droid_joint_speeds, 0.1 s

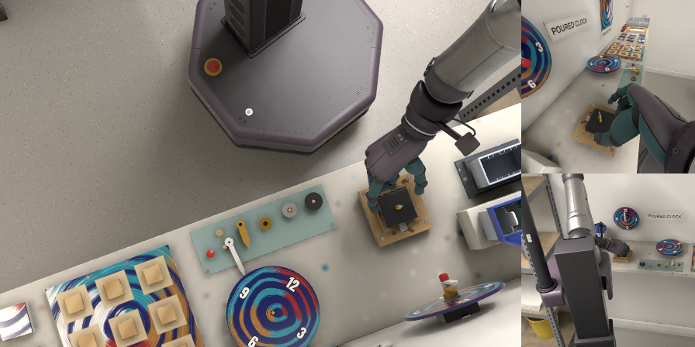R joints -3 62 -6 119 66 -46 53, 465 -161 72, 56 -17 -81, -27 -96 1, 44, tips 15 6 124, 15 87 126, 6 43 74, -10 41 65, -21 40 59. Torso joints 859. Base. Camera 411 -420 1320, -10 8 -99, 61 79 1

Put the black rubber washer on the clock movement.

[-0.01, -0.09, 0.00, 0.07, 0.02, 0.00, -0.02, 0.54, 0.000, 0.000, 0.000, 0.000, 0.000, 0.000, 0.000, 0.000, 0.000, 0.000, 0.000, 0.000, 0.000, 0.000, 0.000, 0.000, 0.000, 0.000, 0.00]
